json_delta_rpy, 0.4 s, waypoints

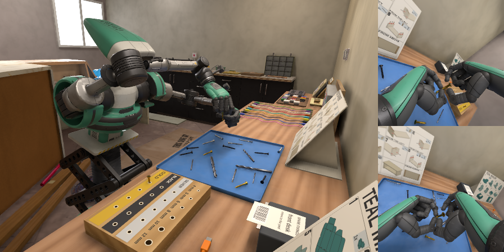R 546 115 175, 11 8 -99, 91 -40 7, 12, tips 18 28 106, 17 66 107, 6 43 74, -9 40 65, -21 39 60. L 545 115 161, -17 -98 -10, -99 17 0, 0, tips 18 -37 106, 19 -52 108, 6 -45 65, -10 -42 57, -22 -41 52. Base. Camera 862 -737 426, -46 83 -32, 87 49 4

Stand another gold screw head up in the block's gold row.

{"right": {"position": {"x": 0.1, "y": 0.2, "z": -3.1}, "grip": 0.05, "thumb": {"thumb_x": 0.0, "thumb_y": 5.0, "thumb_z": 0.0}, "index": {"index_x": 1.0, "index_y": -4.0, "index_z": 1.0}, "middle": {"middle_x": 0.0, "middle_y": 0.1, "middle_z": -0.1}, "ring": {"ring_x": -0.1, "ring_y": -0.2, "ring_z": -0.4}, "little": {"little_x": -0.6, "little_y": -0.1, "little_z": -0.8}}, "left": {"position": {"x": 0.0, "y": 0.1, "z": 0.1}, "grip": 0.01, "thumb": {"thumb_x": 0.5, "thumb_y": -3.0, "thumb_z": -0.9}, "index": {"index_x": 0.4, "index_y": 4.0, "index_z": -2.9}, "middle": {"middle_x": 0.0, "middle_y": -0.1, "middle_z": 0.0}, "ring": {"ring_x": -0.5, "ring_y": 0.6, "ring_z": 0.5}, "little": {"little_x": 0.8, "little_y": 0.8, "little_z": 0.8}}, "base": {"forward": 0.0, "left": 0.1, "turn_left": 0.0}}
